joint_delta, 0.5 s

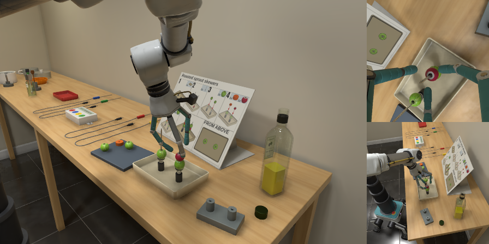R joints 112 30 -123 109 -97 51 56, 523 -27 122, 32 15 -93, -85 -39 -36, 44, tips 0 -29 199, 25 15 199, -25 14 200. Torso joints 423. Camera 288 -672 474, 33 87 -36, 93 -36 0

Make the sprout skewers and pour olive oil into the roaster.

R556427554485614563503501t500500500i500500500m500500500
